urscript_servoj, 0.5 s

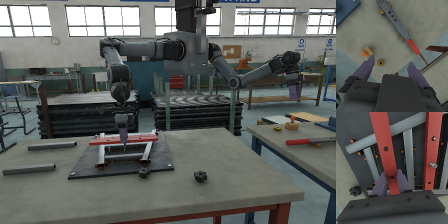R joints 83 116 -107 97 -66 0 21, 154 -677 75, 0 0 -100, -76 65 1, 30. L joints 44 -11 -10 75 -2 -106 17, 658 76 208, 24 -7 -97, -1 -100 7, 94. Torso joints 490. Base. Camera 858 -1142 409, -66 71 -25, 74 68 -2
servoj([1.4441, 2.0159, -1.8686, 1.6962, -1.1602, 0.0053, 0.3743]) # right
rq_move(174) # right
servoj([0.7709, -0.1967, -0.1708, 1.3122, -0.0411, -1.8549, 0.2950]) # left
rq_move(0) # left
set_torso([0.490])
set_base([0.000, 0.000, 0.0000])

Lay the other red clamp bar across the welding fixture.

servoj([1.4399, 1.9964, -1.9188, 1.6805, -1.1049, 0.0052, 0.3766]) # right
rq_move(255) # right
